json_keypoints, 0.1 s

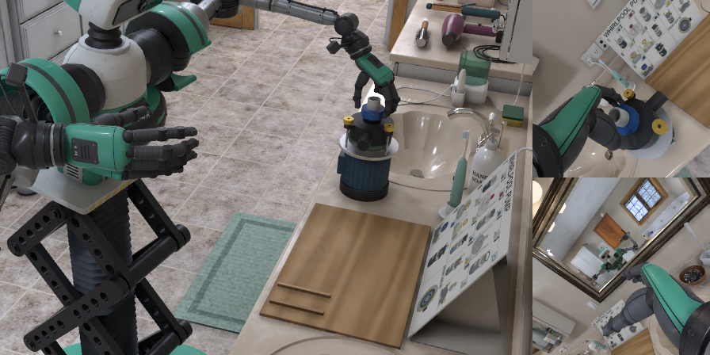R 426 -334 585, 31 95 -4, 95 -31 6, 96, tips 15 -12 123, 21 106 124, 4 106 125, -13 107 122, -28 104 102. L 401 570 243, -1 0 -100, -100 4 1, 65, tips 16 -7 125, 24 -86 125, 7 -86 125, -10 -40 61, -22 -39 56. Base. Camera 1016 -1106 1077, -41 75 -51, 87 50 4
{"right": {"points": [388.7, -447.9, 590.1, 370.6, -316.1, 581.4, 480.8, -351.6, 588.7], "thumb": [15.0, -12.0, 123.1], "index": [21.1, 105.6, 124.2], "middle": [3.9, 106.3, 125.3], "ring": [-12.5, 106.7, 121.6], "little": [-28.1, 104.4, 102.2]}, "left": {"points": [403.1, 569.6, 363.1, 359.2, 571.6, 243.7, 443.8, 568.0, 242.6], "thumb": [15.8, -6.6, 124.6], "index": [24.0, -86.3, 125.4], "middle": [6.6, -86.5, 125.4], "ring": [-9.9, -40.1, 61.2], "little": [-21.6, -39.0, 55.7]}, "base": [0.0, 0.0, 0.000]}

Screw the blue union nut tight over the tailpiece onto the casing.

{"right": {"points": [388.8, -447.8, 590.0, 370.7, -316.1, 581.3, 480.9, -351.5, 588.6]}, "left": {"points": [402.5, 568.5, 362.6, 361.6, 554.6, 242.9, 441.3, 583.3, 242.3], "thumb": [15.1, -6.9, 124.6], "index": [23.2, -86.4, 125.4], "middle": [6.5, -86.8, 125.4], "ring": [-9.9, -39.4, 64.0], "little": [-21.0, -38.7, 58.8]}, "base": [-0.1, 0.1, 0.000]}
